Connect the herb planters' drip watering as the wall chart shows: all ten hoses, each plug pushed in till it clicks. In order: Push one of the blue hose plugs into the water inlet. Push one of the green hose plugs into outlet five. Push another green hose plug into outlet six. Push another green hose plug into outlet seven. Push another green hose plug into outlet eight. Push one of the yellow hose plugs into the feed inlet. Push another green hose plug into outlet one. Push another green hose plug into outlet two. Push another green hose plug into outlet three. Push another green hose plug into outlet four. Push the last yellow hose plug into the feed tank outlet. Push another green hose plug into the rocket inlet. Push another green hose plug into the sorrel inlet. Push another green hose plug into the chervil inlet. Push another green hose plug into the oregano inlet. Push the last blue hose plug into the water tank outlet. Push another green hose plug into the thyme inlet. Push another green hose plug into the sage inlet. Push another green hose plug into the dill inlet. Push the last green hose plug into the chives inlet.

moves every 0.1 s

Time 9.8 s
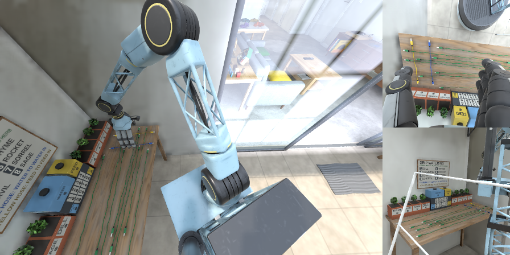C554 R401677365501600501509501400152t500408676i530590678m500590678r470590678e487531348 E472554

R504499505 B501500501
R503500503499501500500 B501500503
R502501501 B502500505
R502500500500501500500 B502500506
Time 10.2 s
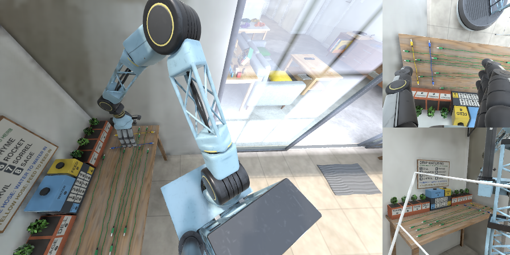C554 R402677366501600500508500400152t500408676i530590678m500590678r470590678e488531348 E472554

R504499501 B503500507
R506500502500501500500 B503500509
R506500503500501500500 B503500510
R507500504500502500500 B503500511
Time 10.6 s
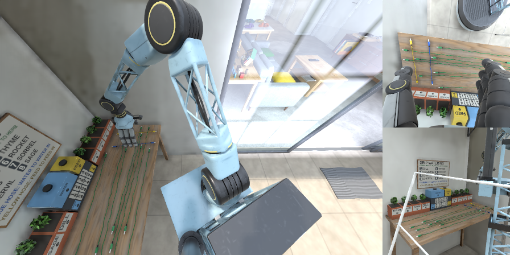C554 R404677367501600500507500400152t500408676i530590678m500590678r470590678e489531348 E472554

R508499504500502500500 B504500512
R510500505500502500500 B505500513
R511500507500502500500 B505500514
R512500508500503500500 B506500515
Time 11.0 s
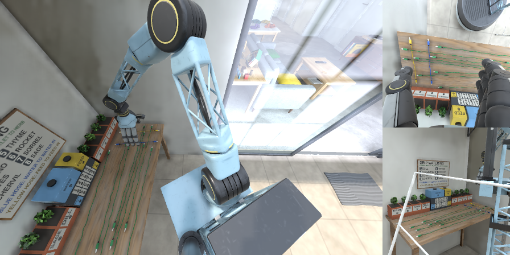C554 R408677369501600500504500400152t500408676i530590678m500590678r470590678e491530348 E472554

R513499507500503500500 B506500516
R513500507500503500500 B506500517
R514500508500503500500 B506500518
R516500508500503500500 B507500520
